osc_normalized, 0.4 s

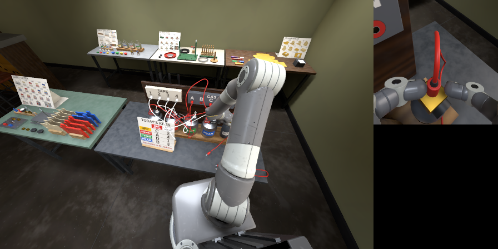R 582 -319 1017, 27 -72 -64, -91 -40 7, 21, tips 0 -23 158, 30 121 160, 0 21 160, -30 121 160. Base. Camera 15 142 1728, 62 -12 -77, -19 -98 0

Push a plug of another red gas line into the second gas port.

[0.004, 0.004, 0.003, 0.047, 0.047, 0.013, 0.74, 0.000, 0.015, -0.003, 0.000, 0.016, -0.010, 0.000, -0.016, 0.000, 0.000, 0.002, 0.000, 0.000, 0.000, 0.000]
